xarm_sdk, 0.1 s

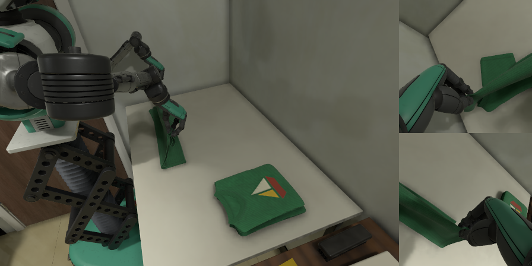R 371 -139 941, -31 1 -95, 95 0 -31, 0, tips 13 39 125, 22 51 126, 1 50 126, -12 47 122, -27 49 109. L 379 276 943, -31 -1 -95, -95 -1 31, 0, tips 15 -37 125, 22 -52 126, 4 -50 125, -13 -47 122, -28 -49 109. Base. Camera 305 -790 1419, 20 76 -62, 95 -31 -8
right.set_servo_cartesian([370.8, -138.6, 940.7, -162.2, -0.5, 90.0])
right.set_gripper_position(0)
right.move_thumb(13.1, 38.8, 124.8)
right.move_index(21.6, 50.8, 125.8)
right.move_middle(1.5, 49.9, 126.0)
right.move_ring(-12.3, 46.9, 121.8)
right.move_little(-27.2, 48.6, 109.3)
left.set_servo_cartesian([378.7, 276.0, 942.7, 162.0, -0.1, -89.3])
left.set_gripper_position(0)
left.move_thumb(15.5, -37.5, 124.9)
left.move_index(22.2, -51.6, 126.1)
left.move_middle(3.9, -50.4, 125.4)
left.move_ring(-12.6, -47.0, 121.9)
left.move_little(-28.1, -48.9, 109.5)
base.move(0.0, 0.0, 0.0)

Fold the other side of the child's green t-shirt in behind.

right.set_servo_cartesian([381.8, -138.9, 935.1, -161.7, -0.6, 90.0])
right.move_thumb(20.2, 78.1, 103.4)
right.move_index(18.4, 27.2, 113.9)
right.move_middle(5.4, 37.1, 119.1)
right.move_ring(-12.3, 46.4, 121.7)
right.move_little(-27.1, 48.5, 109.3)
left.set_servo_cartesian([390.0, 275.9, 939.6, 161.6, 0.0, -89.4])
left.move_thumb(19.9, -76.9, 103.4)
left.move_index(18.1, -28.3, 114.9)
left.move_middle(4.8, -40.3, 119.0)
left.move_ring(-12.5, -47.7, 121.9)
left.move_little(-28.0, -48.9, 109.5)
